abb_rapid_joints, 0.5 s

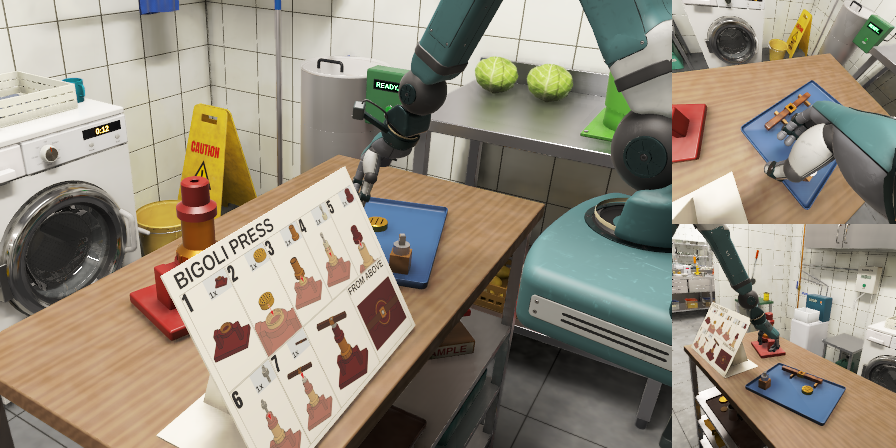R joints 7 25 128 0 47, 524 -25 156, 5 44 -90, 67 -68 -29, 39, tips 15 19 125, 21 73 126, 4 73 125. Torso joints 725. Base. Camera -86 809 617, 56 -70 -44, -78 -63 3
MoveAbsJ [7.4,24.7,128.5,0.1,47.1], vmax, fine, tool0;
g_MoveTo 38.7;
Set_thumb [15.4,19.4,124.6];
Set_index [21.3,72.7,125.5];
Set_middle [4.1,73.3,125.1];
Set_torso [725.0];
Set_base [0.0,0.0,0.0];

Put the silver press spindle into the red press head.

MoveAbsJ [15.8,30.2,137.4,-24.5,3.0], vmax, fine, tool0;
g_MoveTo 37.7;
Set_thumb [15.4,20.4,124.6];
Set_index [21.3,72.8,125.1];
Set_middle [4.1,73.5,125.0];
